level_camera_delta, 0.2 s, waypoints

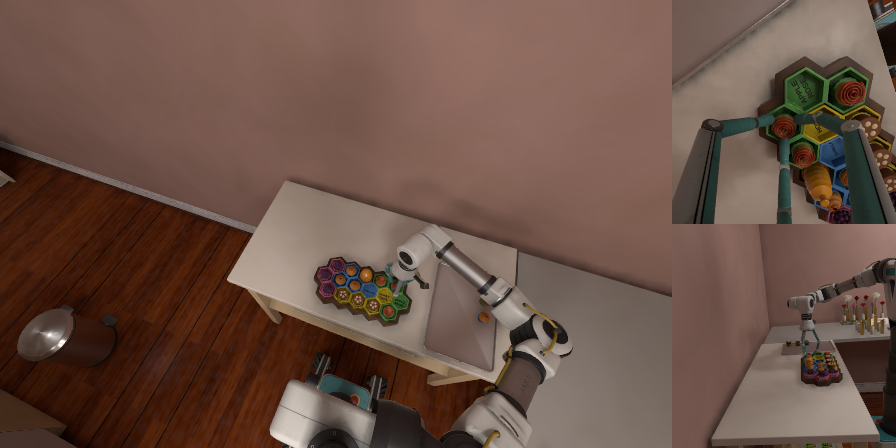R 219 1039 365, 0 100 0, -99 0 -16, 32, tips 0 -22 199, 20 11 199, -19 12 199. Base. Camera 1087, 0 86 52, 100 0 0

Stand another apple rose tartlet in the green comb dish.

R500500499500500500486t500501499i499499500m501500499 B500500500
